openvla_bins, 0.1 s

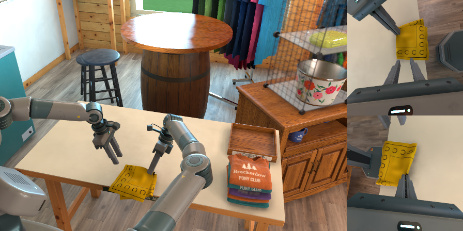R -105 254 1458, -40 86 31, 21 -25 95, 3. L -251 190 1419, 27 77 58, -23 63 -74, 35. Base. Camera 1045, 2 -83 -55

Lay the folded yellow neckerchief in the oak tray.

128 128 128 128 128 128 0 125 133 121 142 128 128 76 128 128 128
